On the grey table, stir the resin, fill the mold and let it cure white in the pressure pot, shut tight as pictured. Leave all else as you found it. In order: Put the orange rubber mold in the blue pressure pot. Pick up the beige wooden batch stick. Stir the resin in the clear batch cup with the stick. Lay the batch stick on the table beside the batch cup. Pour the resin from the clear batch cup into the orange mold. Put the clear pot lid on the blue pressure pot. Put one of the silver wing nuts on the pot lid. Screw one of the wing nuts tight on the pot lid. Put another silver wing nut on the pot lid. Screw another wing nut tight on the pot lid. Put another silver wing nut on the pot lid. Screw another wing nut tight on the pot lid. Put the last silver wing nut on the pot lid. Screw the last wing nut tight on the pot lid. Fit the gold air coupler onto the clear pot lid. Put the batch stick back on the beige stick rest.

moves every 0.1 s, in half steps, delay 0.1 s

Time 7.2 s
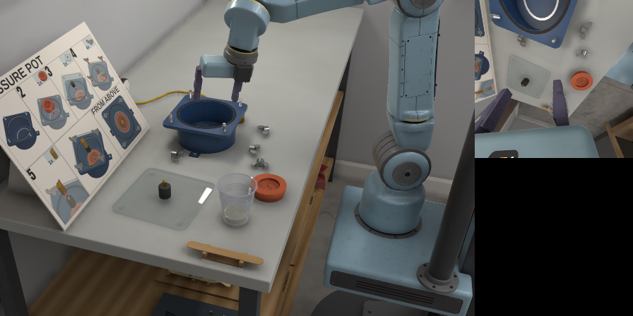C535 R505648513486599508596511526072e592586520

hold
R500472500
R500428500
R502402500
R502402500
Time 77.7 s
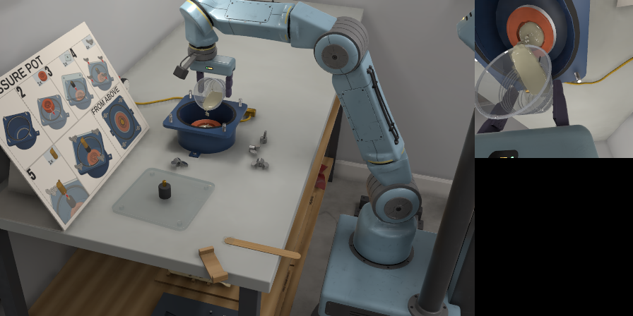C535 R487667560502600507404500530060e562620526

hold
R500500500502500498500
hold
R500502500502500498500
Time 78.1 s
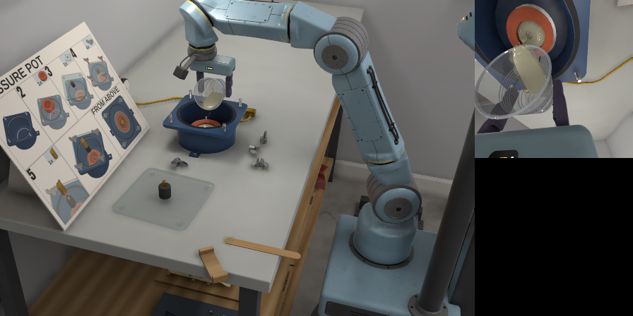C535 R487667560503600508404500530060e562620526

hold
hold
hold
hold
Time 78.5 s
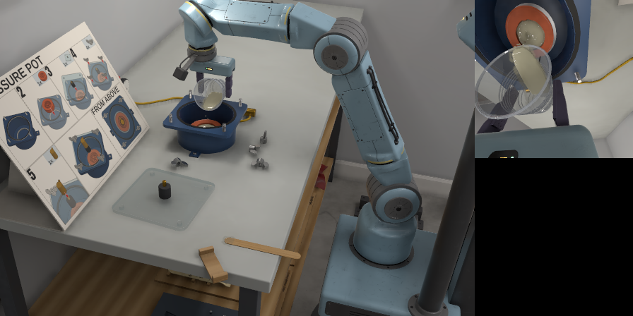C535 R487667560503600508405501530060e561620526

R500500500502500500500
hold
hold
hold
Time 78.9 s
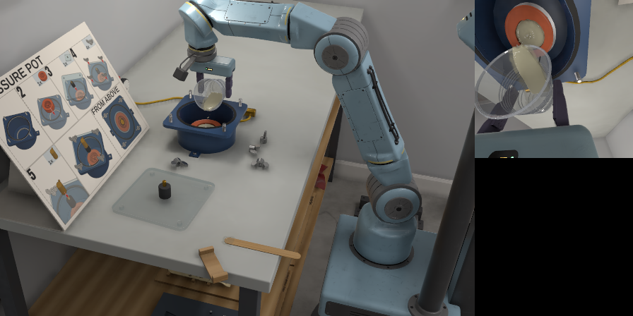C535 R487667560503600509405500530060e562620525

hold
hold
R500498500496500501500
R500496500491500502500
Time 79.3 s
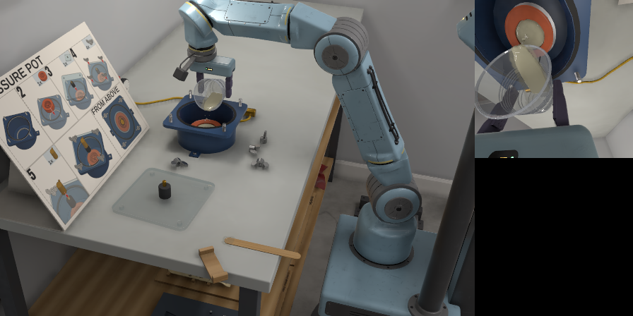C535 R487667560503600509405500530060e562620525

R500496502483500504500
R502494502476500507500
R502494502476500507500
R502494502482500506500
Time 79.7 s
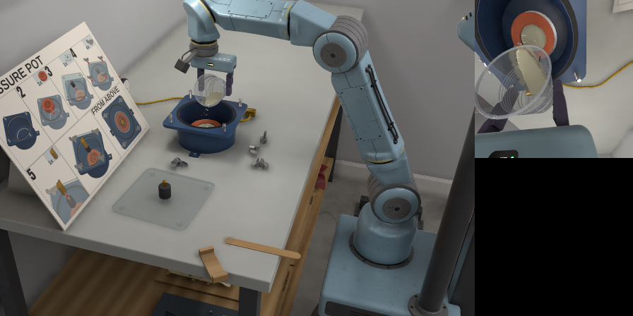C535 R487666560499600495405501530060e562620528

R500498502489498504500
hold
R500500500500500500500
hold
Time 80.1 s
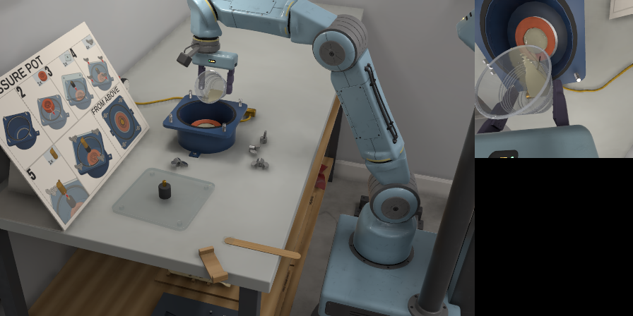C535 R487665561497599488404500529060e562620530

hold
hold
hold
hold
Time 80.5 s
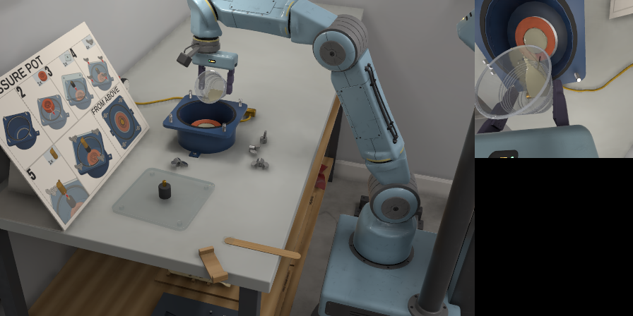C535 R487665561497599488404500529060e562620530

hold
hold
hold
hold
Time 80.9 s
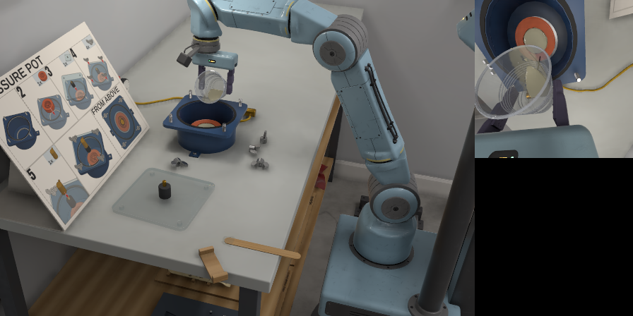C535 R488665561497599488404500529060e562620530

hold
hold
hold
hold
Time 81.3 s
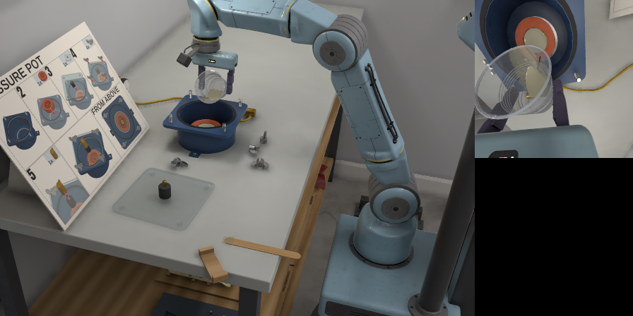C535 R488665561497599488404500529060e562620530

hold
hold
R500502498504500499500
R498504498509500498500
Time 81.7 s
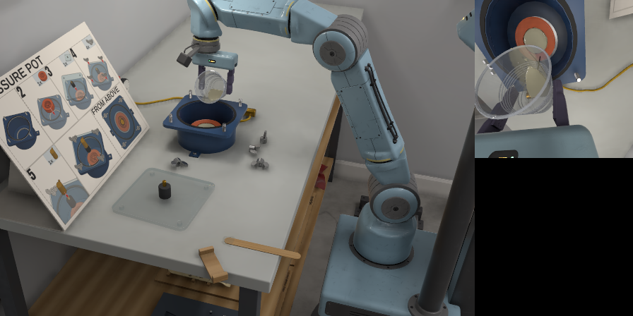C535 R488665561497599489404500529060e562620530

R498504498513500495500
R500504500518500494500
R500504498520500494500
R500504500518502494500
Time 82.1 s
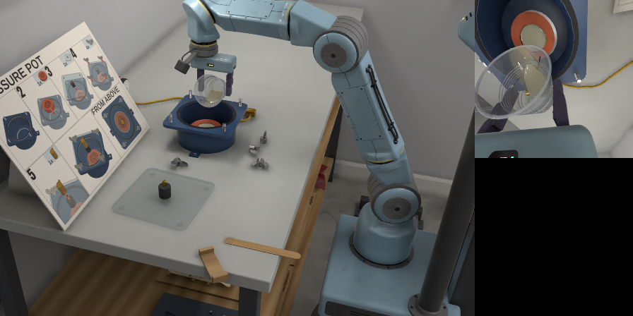C535 R487666560500600500404500529060e562620528

R498504500515500495500
R498502498509500498500
R500500498504500499500
R500500500504500499500
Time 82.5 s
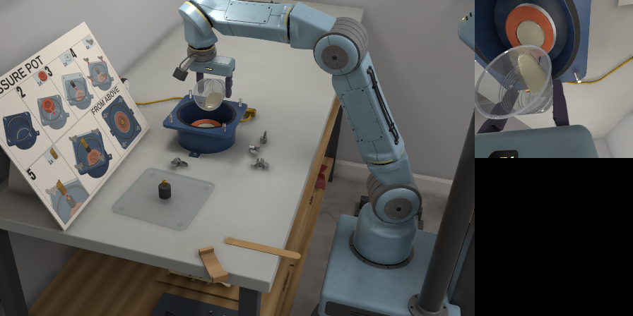C535 R487667560503600509404500530060e561620525

hold
hold
hold
hold
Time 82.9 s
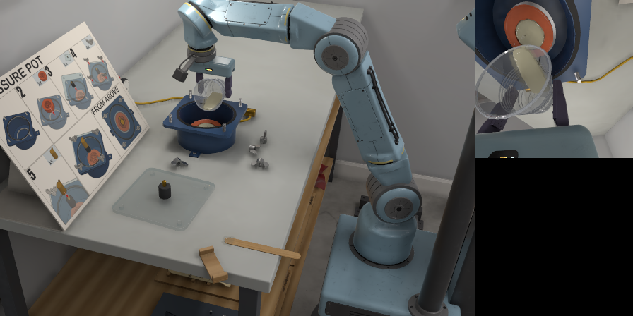C535 R487667560504599511404500530060e561620525

hold
hold
hold
hold
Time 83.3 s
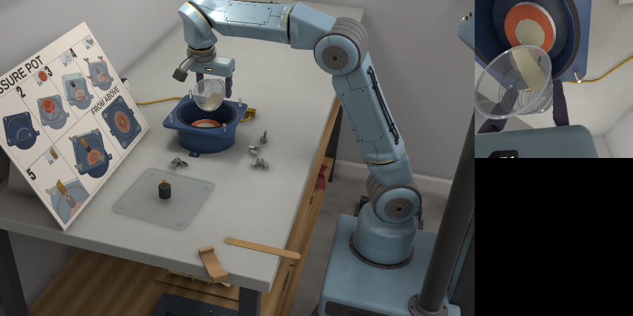C535 R487667560504599511404500530060e561620525

hold
R500500500496500501500
R500498500489500504500
R502496502480500506500
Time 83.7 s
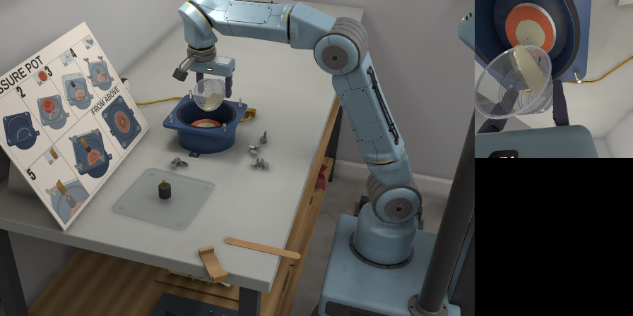C535 R487667560503600508404500530060e561620525

R501492504474500508500
R501492504476500507500
R502494502480500506500
hold
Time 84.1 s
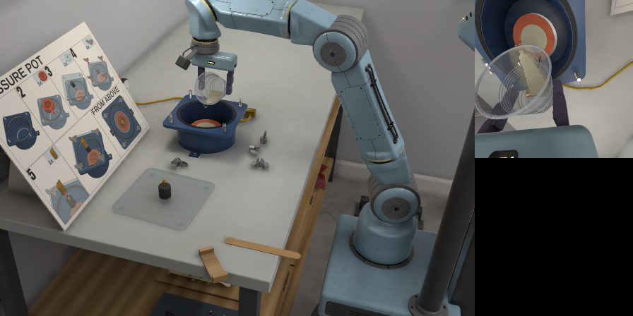C535 R487666560498600491405501530060e562620529

hold
hold
hold
hold
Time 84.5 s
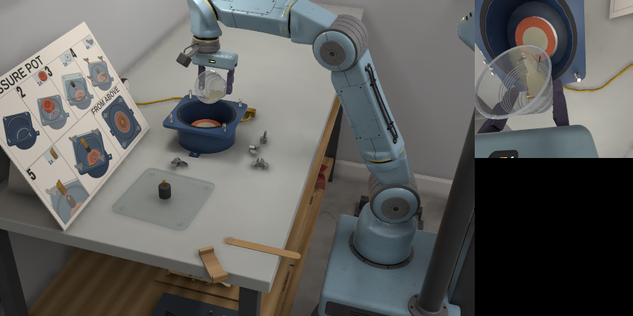C535 R487665561497599489405500530060e562620530

hold
hold
hold
hold
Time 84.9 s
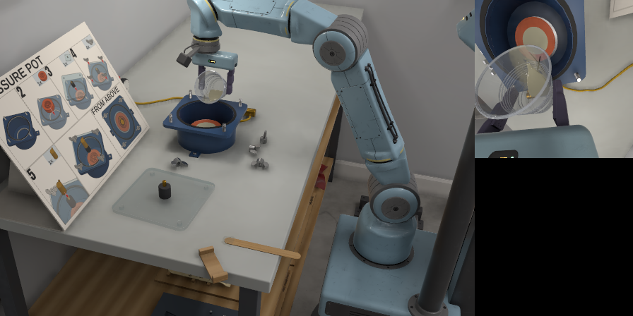C535 R488665561497599489405500530060e562620530

R500498500487500505500
R500496498474498508500
R502490490465496511500
R502482472461492510500
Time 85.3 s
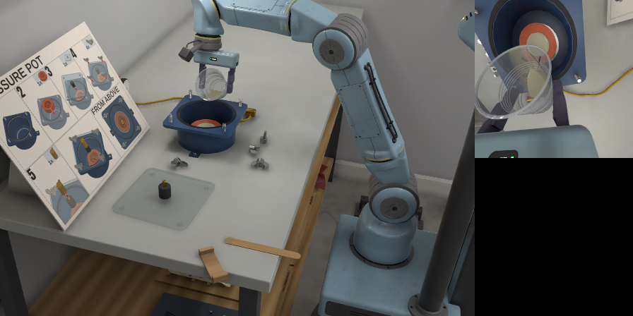C535 R488665560493597476404500529060e562620532

R507468440461484508500
R512460408468474505500
R516456393470470506500
R516462391470470504500
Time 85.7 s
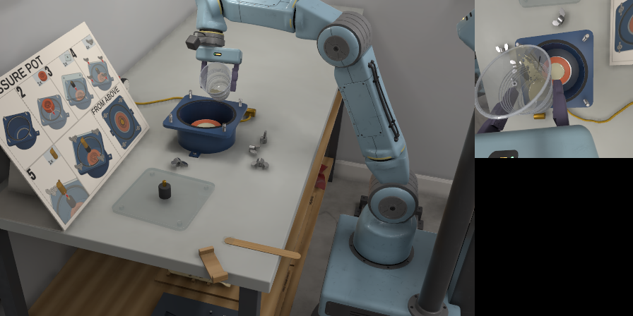C535 R489659548493588453402501517060e565619534

R517472387471470502500
R519482385473472500500
R520490382474472498500
R518494381474472498500
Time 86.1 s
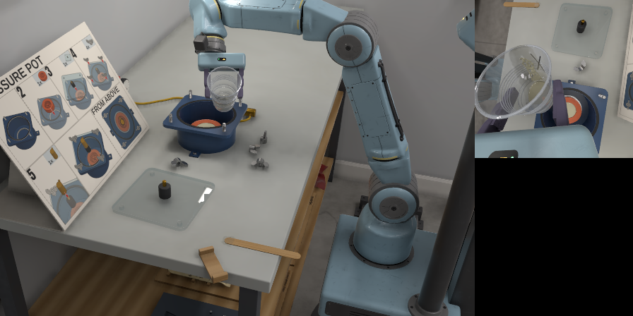C535 R494652520506574433400501493060e568617530

R517496385474474496500
R519498385475474494500
R518506389475474494500
R516516399477476493500
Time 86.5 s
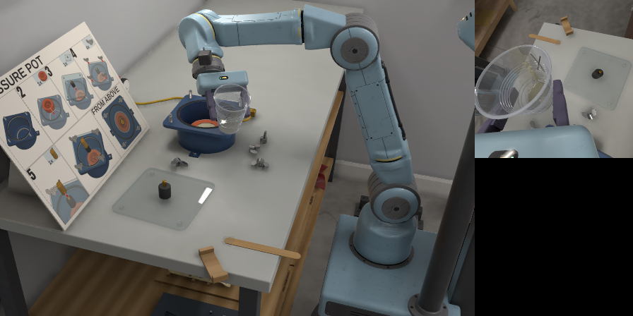C535 R498651495522560423404501473060e568617525

R516532411481478494500
R513548423483480494500
R511560431485482493500
R512568435485484493500
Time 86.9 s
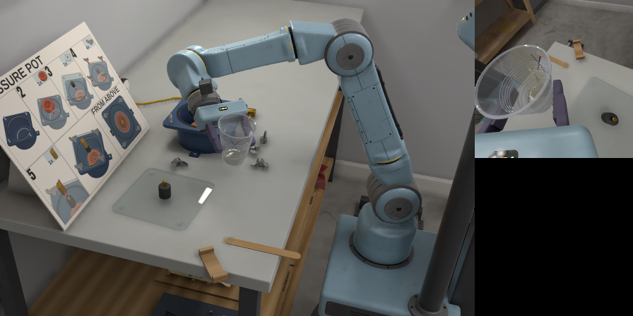C535 R502659476538547420409500458060e563619521

R512570435485484493500
R512568439487484493500
R508564455491488494500
R505558470493492496500e467522480
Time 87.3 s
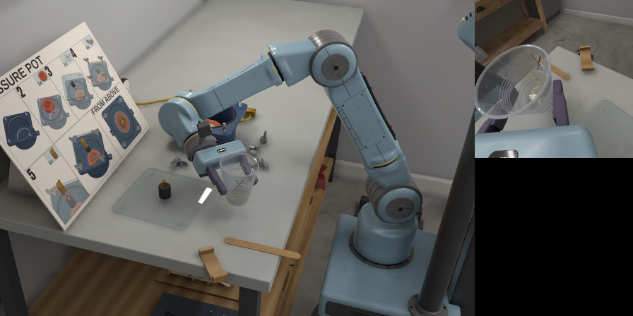C535 R504674463549537421415500447060e554623517

R501544486
R501526496500500500512
R502514502
hold
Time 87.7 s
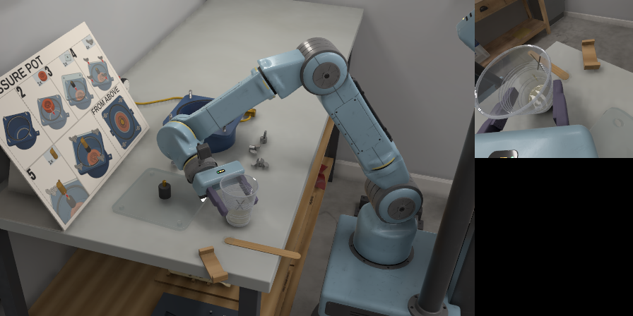C535 R505682460551534421416500445063e549627515

hold
hold
hold
hold
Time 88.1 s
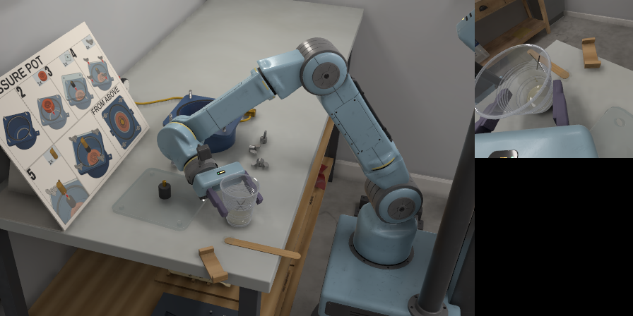C535 R505683460551534421416500445072e549627515

hold
hold
hold
R485492511
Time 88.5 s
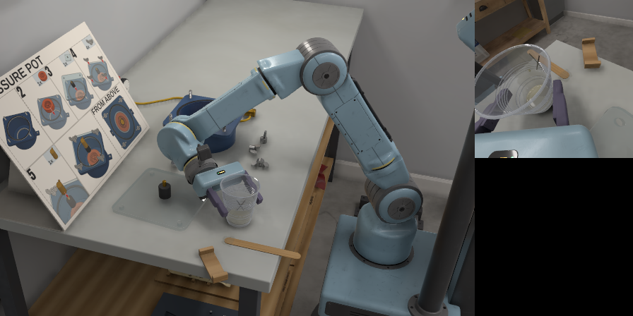C535 R505683460551534421416500445072e549627515

R471484528
R455476554502500500500
R448468568507502504500
R439468560526510514500
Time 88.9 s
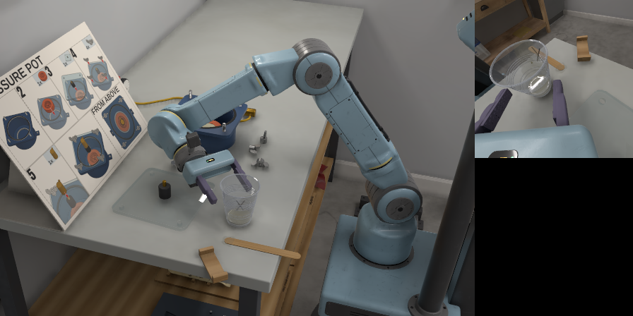C535 R497678468551536422416500445072e547629518

R441474536546518525468
R436482523559522531500
R429494523564524533500
R423502524569526530500
